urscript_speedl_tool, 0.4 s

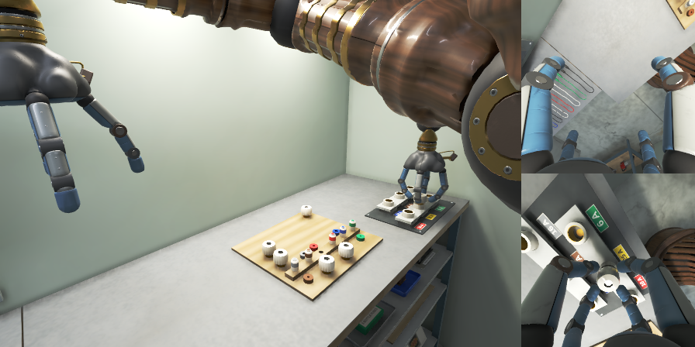R 589 423 966, 1 100 0, -65 0 -76, 53, tips 0 -36 179, 36 0 179, 0 36 179, -37 0 179. L -302 110 377, 0 100 0, 76 0 65, 195, tips 0 110 179, 110 0 179, 0 -110 179, -110 0 179. Base. Camera 501, -2 30 95, 100 5 0

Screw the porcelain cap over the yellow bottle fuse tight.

speedl(in_tool([0.001, 0.000, 0.001, 0.00, 0.00, -1.80]), a=5) # right
rq_move(211) # right
set_thumb([0.000, 0.026, 0.000]) # right
set_index([-0.012, 0.000, 0.000]) # right
set_middle([0.000, -0.025, 0.000]) # right
set_ring([0.015, 0.000, 0.000]) # right
speedl(in_tool([0.000, 0.000, 0.000, 0.00, 0.00, 0.00]), a=5) # left
rq_move(0) # left
set_thumb([0.000, 0.000, 0.000]) # left
set_index([0.000, 0.000, 0.000]) # left
set_middle([0.000, 0.000, 0.000]) # left
set_ring([0.000, 0.000, 0.000]) # left
set_base([0.000, 0.000, 0.000])
